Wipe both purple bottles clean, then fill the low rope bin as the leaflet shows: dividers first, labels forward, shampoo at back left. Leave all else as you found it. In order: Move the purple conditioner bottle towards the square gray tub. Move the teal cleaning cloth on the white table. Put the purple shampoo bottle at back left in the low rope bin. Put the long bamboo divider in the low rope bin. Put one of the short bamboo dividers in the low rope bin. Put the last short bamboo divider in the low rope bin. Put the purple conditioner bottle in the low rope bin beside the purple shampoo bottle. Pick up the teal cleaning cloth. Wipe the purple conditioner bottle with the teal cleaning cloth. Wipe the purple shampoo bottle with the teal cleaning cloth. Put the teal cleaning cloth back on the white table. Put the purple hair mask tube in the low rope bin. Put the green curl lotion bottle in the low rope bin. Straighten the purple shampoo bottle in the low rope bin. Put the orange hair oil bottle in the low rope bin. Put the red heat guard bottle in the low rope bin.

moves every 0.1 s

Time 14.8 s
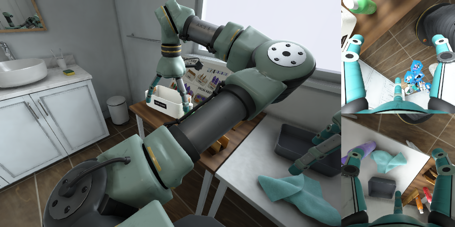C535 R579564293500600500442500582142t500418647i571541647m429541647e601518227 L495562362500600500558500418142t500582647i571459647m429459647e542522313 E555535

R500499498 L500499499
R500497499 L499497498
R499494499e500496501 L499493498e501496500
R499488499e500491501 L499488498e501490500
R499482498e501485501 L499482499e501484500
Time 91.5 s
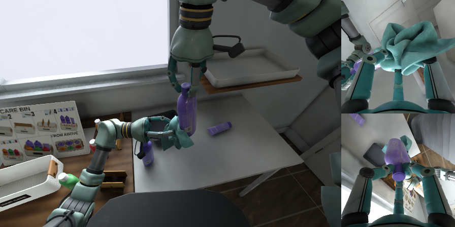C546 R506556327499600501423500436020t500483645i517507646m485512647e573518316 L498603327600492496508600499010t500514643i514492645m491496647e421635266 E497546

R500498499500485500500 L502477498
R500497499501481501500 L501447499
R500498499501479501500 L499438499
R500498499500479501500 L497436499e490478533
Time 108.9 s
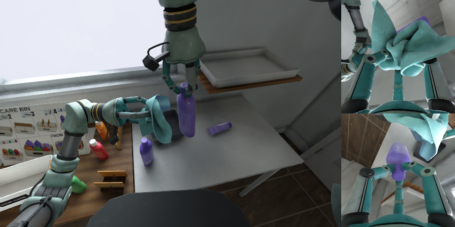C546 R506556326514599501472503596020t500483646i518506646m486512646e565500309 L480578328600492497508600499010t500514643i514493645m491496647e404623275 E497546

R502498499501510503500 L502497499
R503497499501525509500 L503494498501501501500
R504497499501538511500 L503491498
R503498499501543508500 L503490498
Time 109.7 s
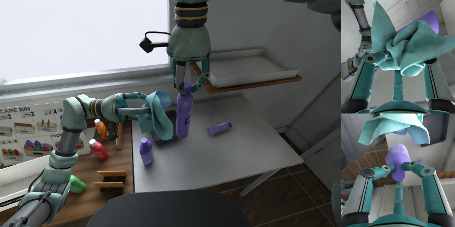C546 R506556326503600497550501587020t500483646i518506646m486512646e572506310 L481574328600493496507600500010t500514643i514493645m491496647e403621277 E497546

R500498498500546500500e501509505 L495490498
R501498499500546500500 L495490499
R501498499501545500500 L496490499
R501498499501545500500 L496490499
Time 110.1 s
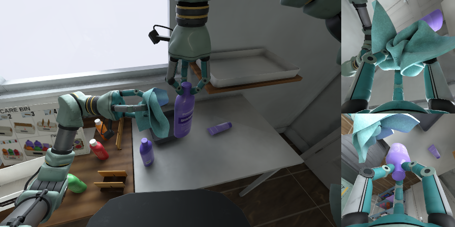C546 R506556327501600496589501546020t500483646i518506646m486512646e572508312 L479571328600493496507600500010t500514643i514493645m491496647e401619279 E497546

R500498498500545500500 L497490499
R500498498500546501500i467487478 L498490498
R500498499500546501500 L500491498
R501498499501545500500 L502491498
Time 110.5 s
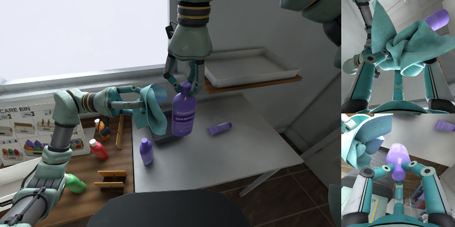C546 R505556327499600497600501491020t500483646i518507646m486512646e574510312 L478568328600493496507600500010t500514643i514493645m491496647e400617280 E497546

R501498499500545500500 L513491498
R501498499500545500500 L530490498
R501498499500546500500 L545490497e533503518
R502498499500545500500 L553490496
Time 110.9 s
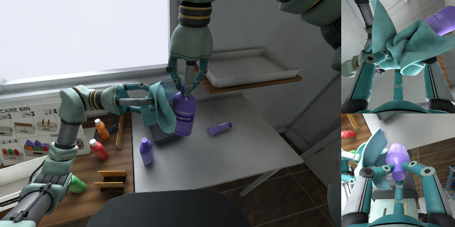C546 R505556327497600498580501440020t500483646i518507646m486512646e574512313 L486565327600493496507600500010t500514643i514493645m491496647e405617284 E497546

R502498498500531500500 L542503496
R501499498500509500500 L523522497
R499498498501491500500i468485477 L507539498
R497497497500482500500 L502546498
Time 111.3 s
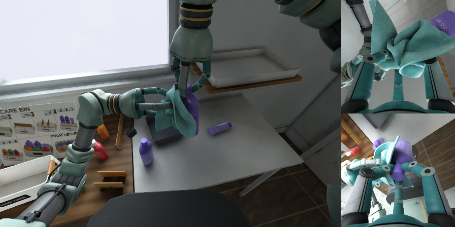C546 R506556327497600499565501424020t500483646i517507645m485511647e574513313 L496571327600493496507600500010t500514643i514493645m491496647e412622283 E497546

R497497497500479501500 L500527498
R498498498500479501500 L498494499e501499503
R500498498500479501500 L498466499e497485520
R500498498500479500500 L501453499e497477528
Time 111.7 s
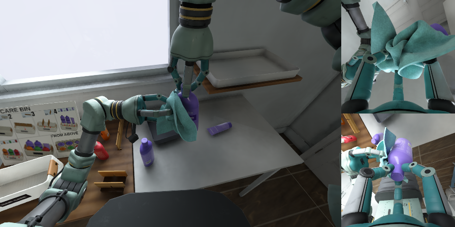C546 R506556327498600498581501441020t500483646i516508644m484510647e574512313 L496573327600493496507600500010t500514643i514493645m491496647e414623282 E497546

R500498498500478500500i471484479 L502470499
R498498497500478501500i472483480m534482474 L500502499
R498499497499478501500 L499531499
R498498497499479501500 L501545499
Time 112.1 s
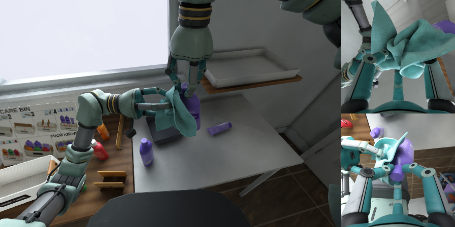C546 R506556327499600498593500463020t500483646i515509644m482509647e574511312 L495571327600494496506600500010t500514643i514493645m491496647e412622283 E497546

R498497498500479501500 L502526498
R499497498500479501500 L500494498
R500498498500478501500 L500466499e498485520
R500498498499478500500 L502453499e499478528
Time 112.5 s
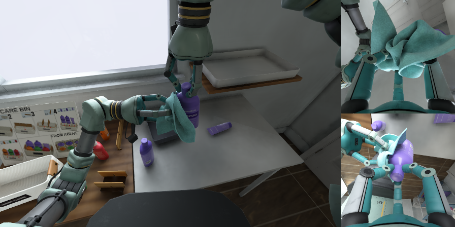C546 R506556327499600497599500487020t500483646i514509644m482509647e573509312 L495574327600494496507600500010t500514643i514494645m491496647e413623281 E497546

R499499497499479500500 L504470499
R498499497499479501500 L502501498
R498499497500478501500 L502530498
R498498496500478501500 L505544499
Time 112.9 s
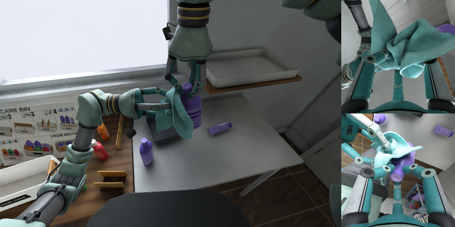C546 R506556327501600497599500512020t500484646i513511644m481509648e573509312 L496571327600493496507600500010t500514643i514493645m491495647e412622283 E497546

R498497497500478501500 L506527499
R498497498500479501500 L503495499
R499498498499479501500 L501466499e499485520
R499498498499479501500 L502452499
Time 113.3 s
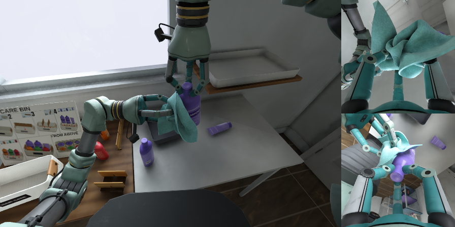C546 R506556327502600497593499536020t500483646i513511644m481509647e572507311 L497574327600494496506600500010t500514643i514494645m491496647e413623282 E497546

R499499497499477501500 L504472499
R498499496499475501500 L504510499
R498499496500474501500 L505543498
R497498497500473502500 L507560498e516530467
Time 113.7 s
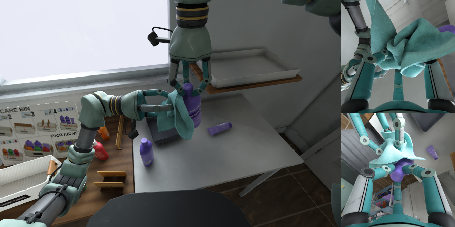C546 R506556326503600497580499560020t500483646i513510644m481509647e572506311 L497573327600493496507600500010t500514643i514493645m491496647e414623282 E497546

R498497497500476502500 L509563498e520529467
R498498498499480501500 L512563499
R499498498500483501500 L511562499
R499498499500484501500i470484479m533481477 L508562499
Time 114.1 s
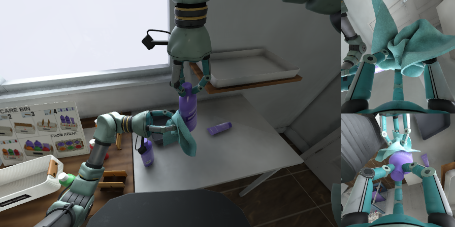C546 R506556327504600498562500578020t500483646i516508645m484511646e571506311 L501596327600493495507600500010t500514643i514493645m491496647e420632271 E497546

R500498498500484501500 L504535499500499500500
R500497498499485501500i469485478m531479478 L502493498
R500497498499485501500 L500456498e495489520
R500498498499486501500 L497440498e490482529
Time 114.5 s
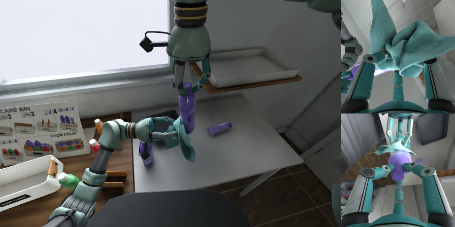C546 R506556327504600498546500589020t500483646i517508645m484511646e571505310 L501599327600493496507600500010t500514643i514494645m491496647e421633269 E497546

R500499498500486501500 L499463499e495488519
R500498498500486501500i468485477m530479478 L503505499e504501500
R500498499500486501500 L506542499e513512483
R499498498500486501500 L506558498e515516476
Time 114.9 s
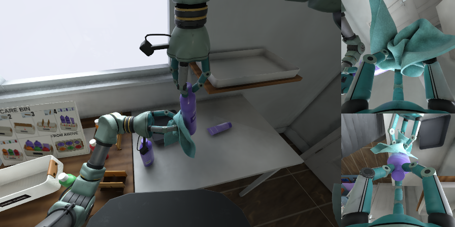C546 R506556326504600498530501595020t500483646i517508646m484510646e571505310 L502596327600493496507600500010t500514643i514493645m491496647e421632270 E497546

R499497498500486501500 L504535498e510509487
R500497498500486501500 L501493498e501498505
R500498499500486501500 L498456498e492488521
R500498499500486500500 L494440499e487481529
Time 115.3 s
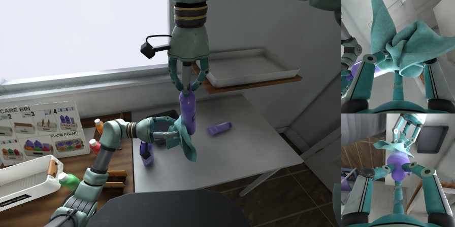C546 R506556327504600499513501599020t500483646i516508646m484510646e571504310 L502599327600493496507600500010t500514643i514494645m491496647e422633269 E497546

R500499499500483500500 L481445499e478479526
R500498498500479501500i467485476 L463458500e468480516
R499499498500477501500 L450470500e460481507
R499498498500476501500 L445476500e459480503
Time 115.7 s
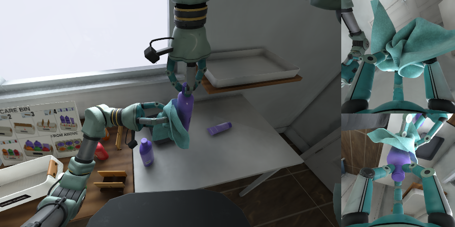C546 R506556326504600500489501599020t500484645i514510645m482510647e571504309 L491583327600493497507600500010t500514643i514494645m491496647e411627275 E497546

R500498498500481500500t500523486i470483477m534479474 L457481500e469484502
R501498498500489500500m535481475 L476488500e483490502
L493495499e496496503
R502498499t500523487i472481478
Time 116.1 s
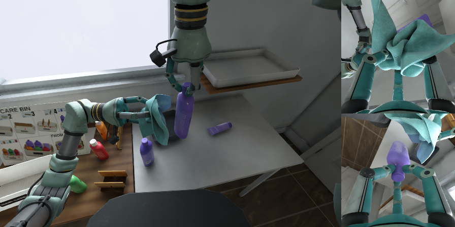C546 R506556326504600500472501596020t500484645i513511645m481509647e572504309 L480578328600493496507600500010t500514643i514494645m491496647e403623275 E497546

hold
hold
Rm536482474
hold
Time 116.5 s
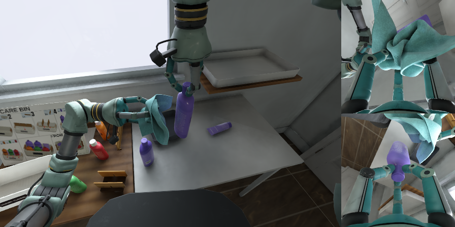C546 R506556327504600500472501596020t500484646i514510645m481509647e572504309 L480578328600493496507600500010t500514643i514494645m491496647e403623275 E497546

hold
hold
hold
hold
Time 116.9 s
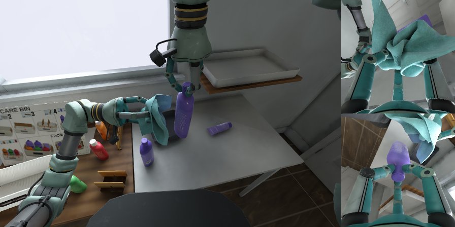C546 R506556327504600500472501596020t500484646i514510645m481510647e572504309 L480578328600493496507600500010t500514643i514494645m491496647e403623275 E497546

hold
hold
R522499503500506500500i472481477m537482473 L509504499498500509500
R543501507500512501500 L518510500497499518500
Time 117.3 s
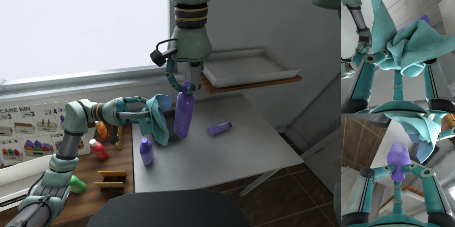C546 R508556327504600500474501596020t500484646i514509645m482510647e573504309 L481579328600495496505600499010t500514643i514494645m491496647e403622275 E497546

R560502511501516501500 L525514501496498525500
R565502511501517501500 L529515500495498526500
R565502511500518501500 L528515500495498526500
R562502511500518501500t500523487i469484477m533480474 L525517500495498526500e503470533
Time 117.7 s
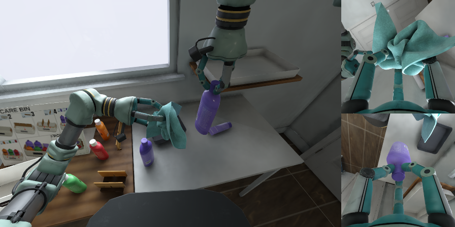C546 R529558331502600500494500600020t500483646i517507645m485512647e591507302 L490585328597525498474596493010t500515644i514494645m491496647e398612285 E497546

R560502511500517501500 L522521501496498526500
R559502511501517500500i467486477m531478475 L521525500496497526500
R560502512501518500500 L519529500496497526500
R561502512501518500500 L518533499497496526500
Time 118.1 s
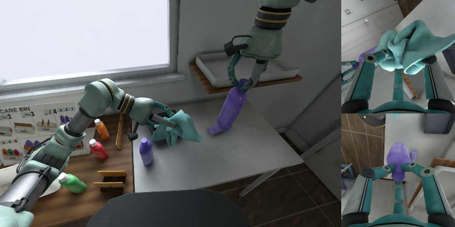C546 R551559336501600500516500599020t500483646i516507645m484511647e606511294 L498595329584555498446583487010t500515644i514495645m491496647e401602295 E497546

R561502511500517501500 L516538500497496526500
R557501510500516501500 L514543500497495526500e524485521
R539500507500511500500 L512548500497495526500e527490518
L510552499498495526500e530494516
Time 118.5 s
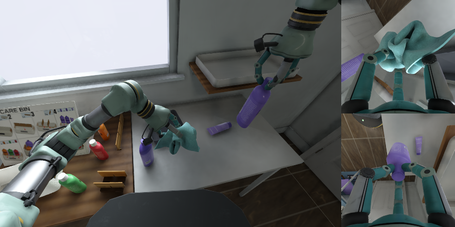C546 R571561340499600499535501594020t500483646i516508645m484511647e614515287 L502612330562578499423561480010t500515644i514496644m491496647e408597303 E497546

Rt500523487i467486476m532479474 L508556499499495526500i472513480e532497514
L507558499499494526500e535500512
R497497498 L507559499499494525500e540502510
R499497498501500500500 L508559499499494525500e544504508
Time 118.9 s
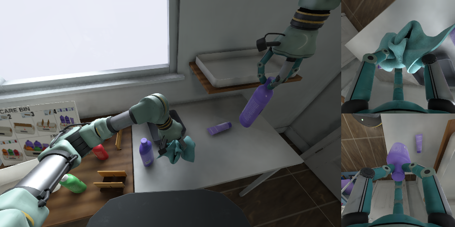C546 R572561341500600500536500593020t500483646i516508645m484510647e615515286 L505633330535594501410534473010t500516645i514497644m492496647e420596307 E497546

L509559499499494526500t500478487e548505506
L508558499499495525500e551508502
L506553499499496519500
L503548499499497513500
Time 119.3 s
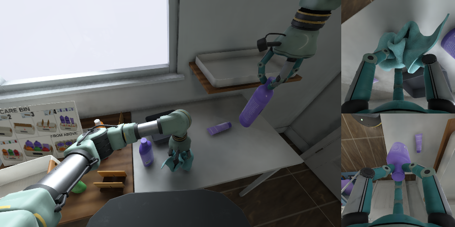C546 R572561341500600500536500593020t500483646i516508645m484510647e614515286 L507655330506600500406505467010t500516645i514497644m492496647e436599308 E497546

L500541499500498507500
L499537498
L499534498
L500532498
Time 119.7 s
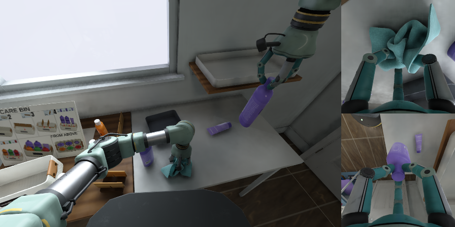C546 R572561341500600500536500593020t500483646i516508645m484510647e615515286 L507670330499600500406499466010t500516645i514497643m492496647e442606304 E497546

R499498498 L499522499
Rt500522488i467486476m532478474 L499510499
Li472511481
hold
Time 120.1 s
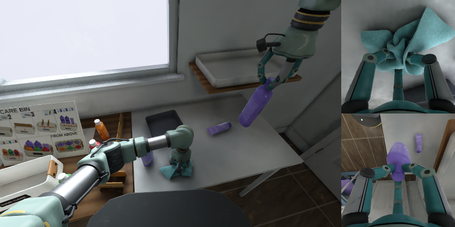C546 R572561341500600500536500593020t500483646i515509645m483509647e614515286 L507675330500600500406500466010t500516645i514497643m492496647e443609302 E497546

hold
Rt500523487i469485476m535481473
hold
R498497499i471484477
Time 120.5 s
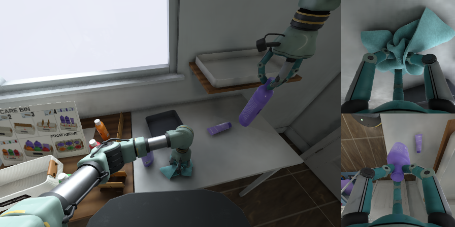C546 R572561341500600500536500593020t500483646i513510645m481508647e615515286 L507675330500600500406500466010t500516645i514497643m492496647e443609302 E497546

hold
hold
hold
L499498499
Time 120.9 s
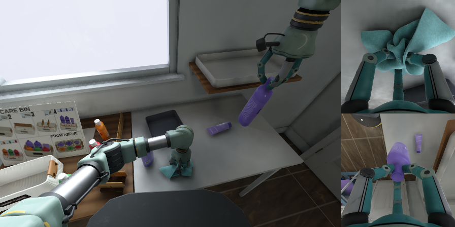C546 R571561341500600500536500593020t500483646i513510645m481508647e614515287 L507675330500600500406500466010t500516645i514497643m492496647e443609302 E497546

Ri471483477m536483473
hold
hold
hold
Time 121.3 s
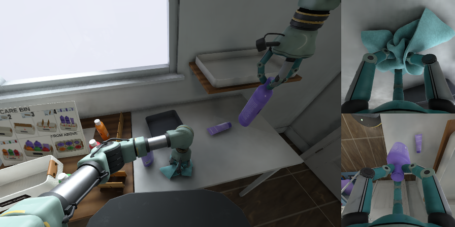C546 R571561341500600500536500593020t500483646i514509645m482509647e614515287 L507675330500600500406500466010t500516645i514497643m492496647e443609302 E497546

hold
hold
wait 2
Lt500481489i474509484m529516476
L498500498500499500500t500500498i493499497m508504492
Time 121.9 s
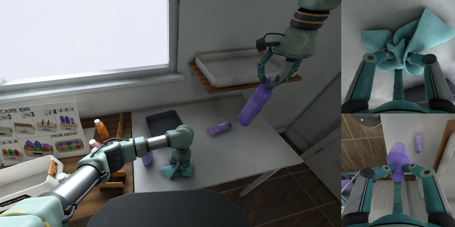C546 R571561341500600500536500593020t500483646i514509645m482509647e614515287 L507675330500600500406500466011t500516645i514497643m492496647e443609302 E497546

Lt500528502i521482504m475485501
Ri471483477m537483472 L498497498t500537502i535474503m465479501
L499483499t500539501i538474501m458474499
L499468499t500528498i532480497m473484498
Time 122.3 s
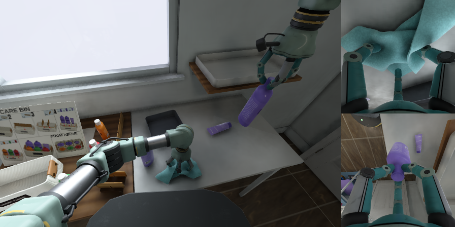C546 R571561341500600500536500593020t500483646i515508645m483510647e614515286 L507673330500600500406500465092t500556647i547472647m455474647e442608303 E497546

L499457500t500509499i515491497m488493498
L498454499t500499500i501500500m498499500
Rt500522488m534480473 L499453499t500495501i495504502
L499453498i494504502
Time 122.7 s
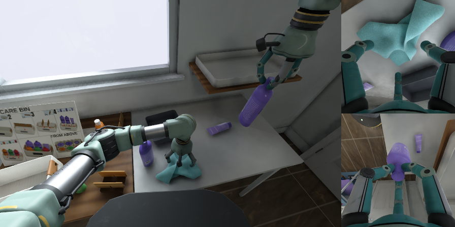C546 R571561341500600500536500593020t500483646i516507645m484511647e614515286 L507657330500600500406500465103t500559647i553470646m449471647e440599308 E497546

L499453498
Ri468486476 L499457499
L498470499
L499485499
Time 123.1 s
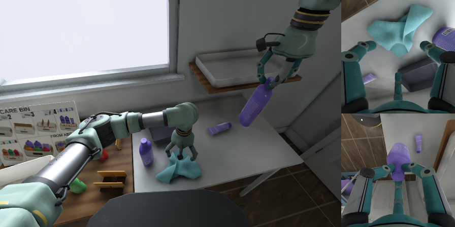C546 R571561341500600500536500593020t500483646i516507645m484511647e614515286 L507643330500600500406500465101t500558647i551471647m449471647e439588314 E497546

hold
hold
Rm533479473
hold
